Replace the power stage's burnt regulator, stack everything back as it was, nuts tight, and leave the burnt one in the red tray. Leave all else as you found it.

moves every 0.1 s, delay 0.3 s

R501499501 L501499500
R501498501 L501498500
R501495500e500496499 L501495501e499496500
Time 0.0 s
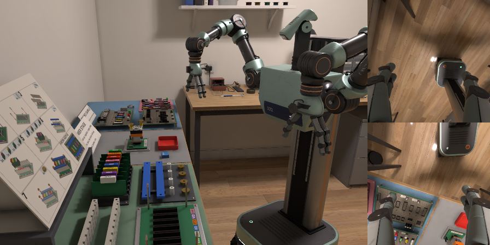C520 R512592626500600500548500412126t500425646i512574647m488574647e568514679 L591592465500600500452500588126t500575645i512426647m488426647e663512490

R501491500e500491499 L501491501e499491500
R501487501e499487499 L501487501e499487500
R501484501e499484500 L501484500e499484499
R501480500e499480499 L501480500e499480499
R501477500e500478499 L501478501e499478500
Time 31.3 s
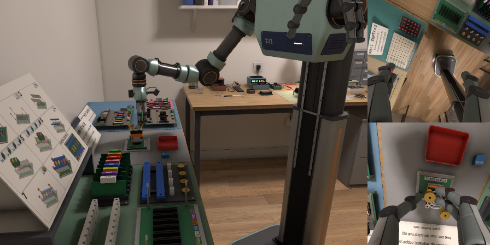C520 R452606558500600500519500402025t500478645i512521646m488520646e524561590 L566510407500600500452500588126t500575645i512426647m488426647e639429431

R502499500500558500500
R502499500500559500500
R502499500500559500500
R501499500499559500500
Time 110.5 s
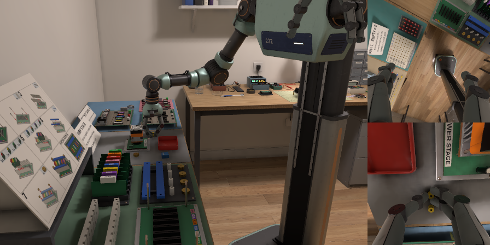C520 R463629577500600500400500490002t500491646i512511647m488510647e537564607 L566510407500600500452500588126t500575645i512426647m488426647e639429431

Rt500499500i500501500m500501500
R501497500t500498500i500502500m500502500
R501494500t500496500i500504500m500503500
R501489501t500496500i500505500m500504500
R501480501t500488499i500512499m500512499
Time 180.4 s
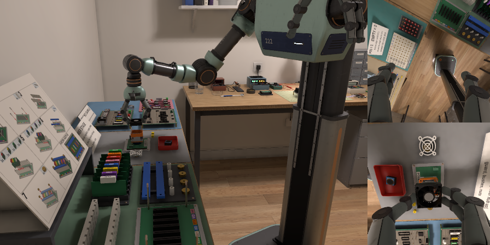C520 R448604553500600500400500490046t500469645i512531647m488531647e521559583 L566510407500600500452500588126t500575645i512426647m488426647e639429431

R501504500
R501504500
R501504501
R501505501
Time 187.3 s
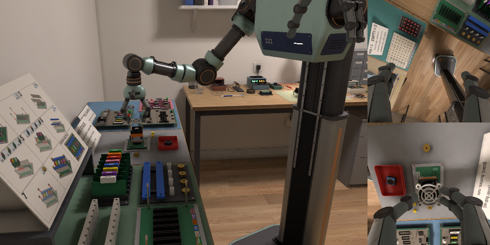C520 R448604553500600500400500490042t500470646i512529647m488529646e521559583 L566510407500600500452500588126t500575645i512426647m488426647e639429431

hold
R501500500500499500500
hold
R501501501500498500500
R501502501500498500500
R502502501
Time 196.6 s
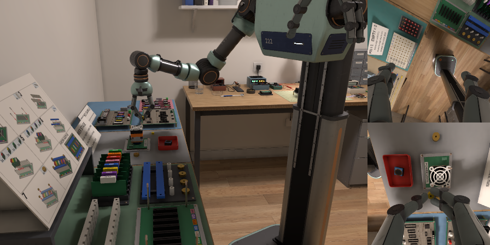C520 R454602560501600500400501490003t500490646i512511647m488510647e525561593 L566510407500600500452500588126t500575645i512426647m488426647e639429431

hold
hold
hold
R501500501
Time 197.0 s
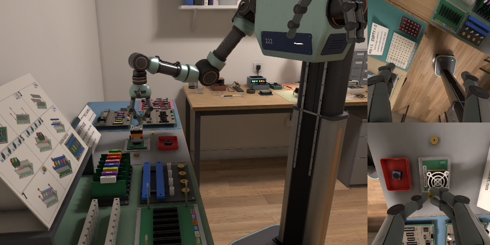C520 R453603558501600500400501490003t500490646i512511647m488510647e524561590 L566510407500600500452500588126t500575645i512426647m488426647e639429431

hold
R502502502
R501503502
R501504501
R501504500
R501505500
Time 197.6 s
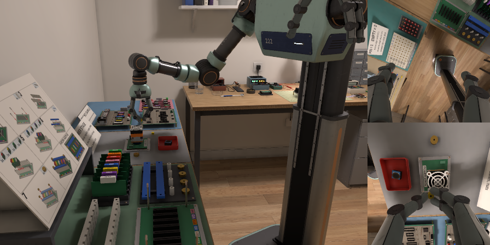C520 R453604558500600500400500490003t500490646i512511647m488510647e524561590 L566510407500600500452500588126t500575645i512426647m488426647e639429431

R501505501
R501504501
R501504501
R501504501
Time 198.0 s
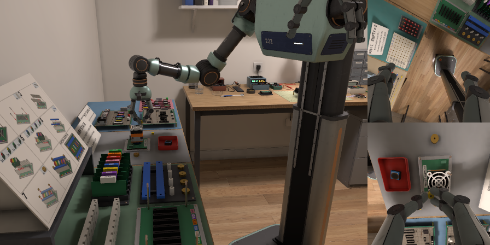C520 R453606558500600500400500490003t500490646i512511647m488510647e525562590 L566510407500600500452500588126t500575645i512426647m488426647e639429431

hold
hold
hold
hold
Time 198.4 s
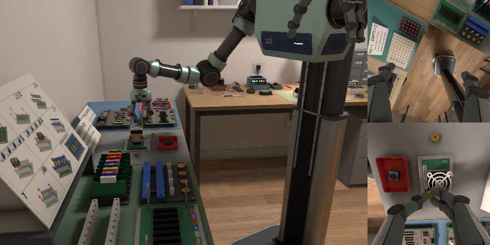C520 R454608558500600500400500490003t500491646i512511647m488510647e525562590 L566510407500600500452500588126t500575645i512426647m488426647e639429431

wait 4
R500499501t500503499m500498500
R500498501t500501500i500499500m500499500
Rt500499500i500501500m500501500
R501497501t500498500i500502500m500503500
R501492501t500496500i500504500m500504500
R501487502t500495500i500505500m500505500
R503484508t500488500i500512500m500511500
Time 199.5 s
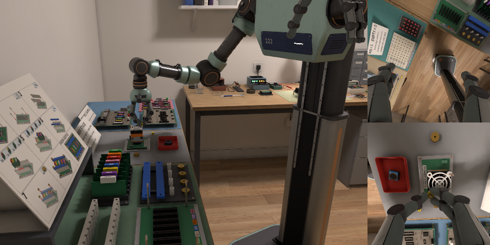C520 R453608558501600500400501490004t500490646i512511647m488510647e525562590 L566510407500600500452500588126t500575645i512426647m488426647e639429431

R505485517i500509500m500509500
R509491531i500506500
R512498543
R513503549
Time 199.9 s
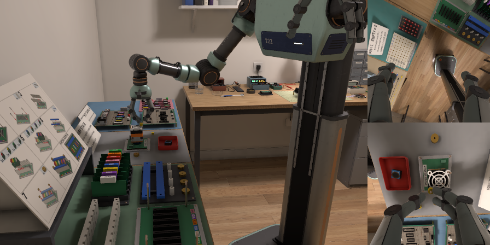C520 R454604559500600500400500490016t500484646i512517647m488516647e525561592 L566510407500600500452500588126t500575645i512426647m488426647e639429431

R513507550
R510520537
R507534524
R504543511
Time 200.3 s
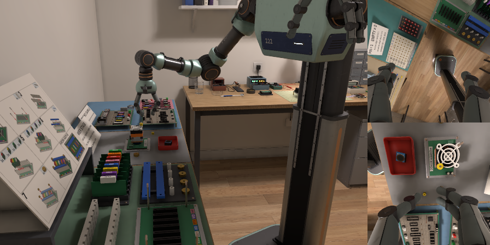C520 R459602575500600500400500490029t500476646i512523647m488522647e529557610 L566510407500600500452500588126t500575645i512426647m488426647e639429431

R502543503
R501534500
R501521500
R501510500
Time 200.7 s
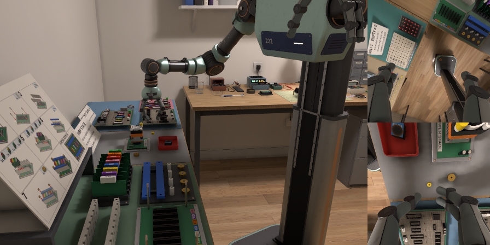C520 R462615586501600500400501490029t500476646i512523647m488523647e534556619 L566510407500600500452500588126t500575645i512426647m488426647e639429431

hold
hold
hold
hold
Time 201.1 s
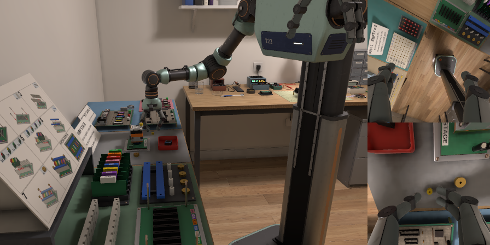C520 R462626586501600500400501490029t500476646i512523647m488523647e536559615 L566510407500600500452500588126t500575645i512426647m488426647e639429431

hold
hold
R501498500
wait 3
R502504500t500503499i500498499m500498499
R502508500t500505499i500496499m500497499
R502510500t500502499i500498499m500499499
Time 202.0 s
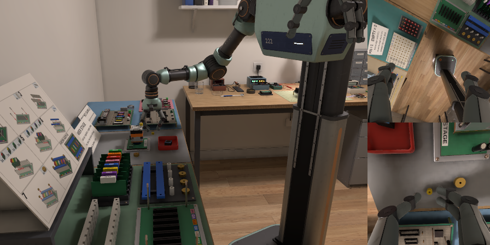C520 R462625586500600500400500490029t500476646i512523647m488523647e536559615 L566510407500600500452500588126t500575645i512426647m488426647e639429431

R501508500t500503499i500497499m500498499
R501505500t500501500i500498500m500498500
Rt500502500i500499500m500499500
hold
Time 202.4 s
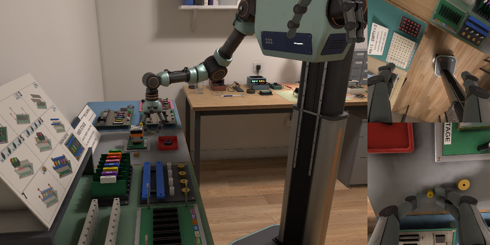C520 R462629586501600500400501490024t500480645i512520646m488521646e536560613 L566510407500600500452500588126t500575645i512426647m488426647e639429431

Rt500502500i500499500m500499500
Rt500503501i500496501m500497501
Rt500503501
Rt500504500i500496500m500496500
Rt500505500i500495500m500495500
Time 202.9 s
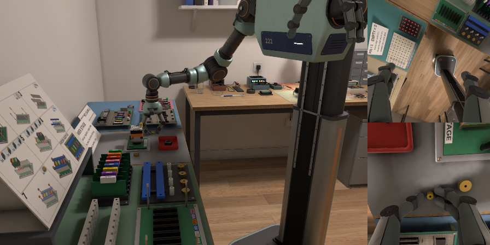C520 R462630586500600500400500490020t500482645i512519646m488519646e536561613 L566510407500600500452500588126t500575645i512426647m488426647e639429431

Rt500505500i500494500m500495500
Rt500505500m500495500
Rt500505500i500495500m500495500
Rt500505500i500494500m500495500
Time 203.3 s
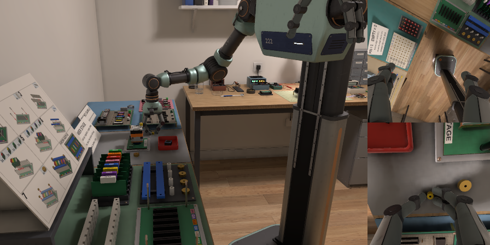C520 R462630586500600500400500490010t500487645i512514647m488514646e536561613 L566510407500600500452500588126t500575645i512426647m488426647e639429431

Rt500500499i500494500m500500499
Rt500502499i500498499m500498499
Rt500505498i500498498m500496498
Rm500496499
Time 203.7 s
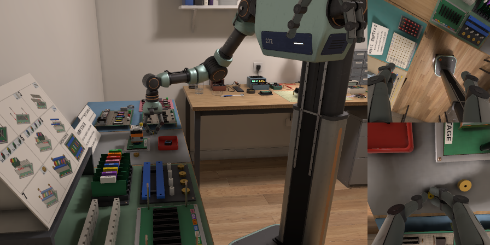C520 R462629586500600500400500490003t500490646i512509648m488511647e536561613 L566510407500600500452500588126t500575645i512426647m488426647e639429431

hold
hold
hold
hold
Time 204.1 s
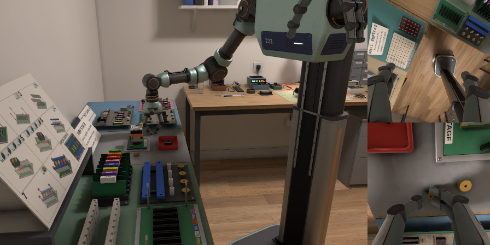C520 R462630586501600500400501490003t500490646i512509647m488511647e536561613 L566510407500600500452500588126t500575645i512426647m488426647e639429431

R500499501
R500496501
R500492501
R501484500
R501476500
R501470500
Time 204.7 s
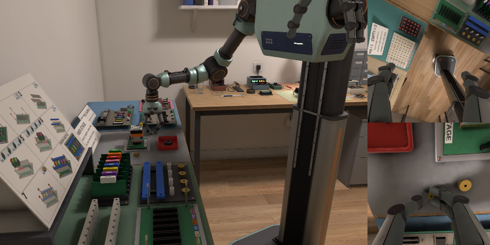C520 R462629586500600500400501490002t500491646i512509647m488511647e536561613 L566510407500600500452500588126t500575645i512426647m488426647e639429431

R501468501
R501467501
R501466500
R500469497
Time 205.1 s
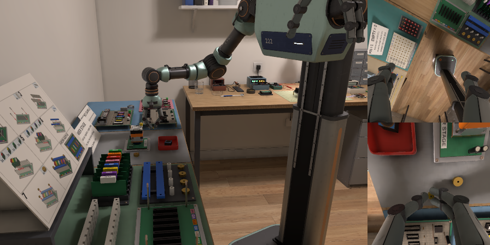C520 R462621586500600500400500490002t500491646i512509647m488511647e535558617 L566510407500600500452500588126t500575645i512426647m488426647e639429431

R498472494
R495479486
R492486480
R490493474
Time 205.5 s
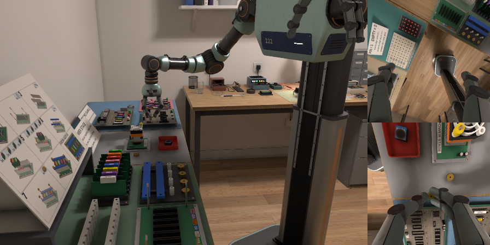C520 R462607586500600500400500490002t500491646i512510647m488511647e533553622 L566510407500600500452500588126t500575645i512426647m488426647e639429431

R490497473
R490500473
R490500472
R490499472
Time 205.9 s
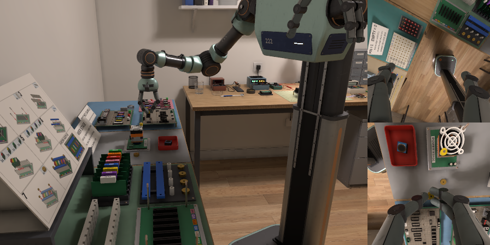C520 R458601578500600500400500490002t500491646i512510647m488511647e528556613 L566510407500600500452500588126t500575645i512426647m488426647e639429431

R489499473
R489499473
R490499472
R490499473
